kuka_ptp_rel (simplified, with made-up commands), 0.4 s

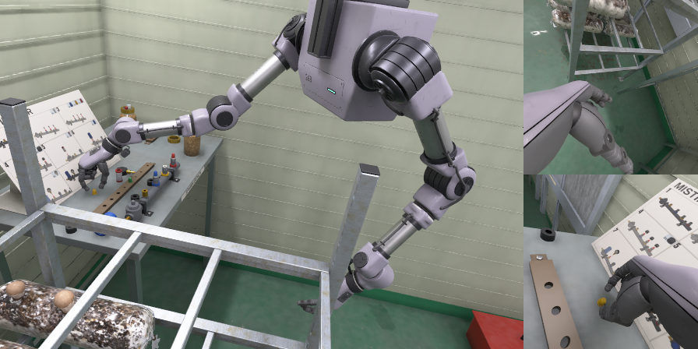R joints 36 6 45 14 -42 -14, 673 -314 914, 5 2 -100, 99 9 5, 15, tips 15 26 125, 22 68 126, 5 43 74, -11 40 66, -27 37 59. L joints -49 3 88 90 -21 0, 49 136 758, 29 -85 -44, -56 -52 64, 96, tips 15 12 123, 26 -105 124, 5 -106 125, -16 -106 122, -40 -102 103. Torso joints 788. Base. Camera 547 742 1546, -36 -80 -48, -93 34 13

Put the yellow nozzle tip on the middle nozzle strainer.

R: PTP_REL {A1 1.80, A2 -0.19, A3 -5.75, A4 0.78, A5 3.77, A6 -1.58}
R: GRIP(15.1)
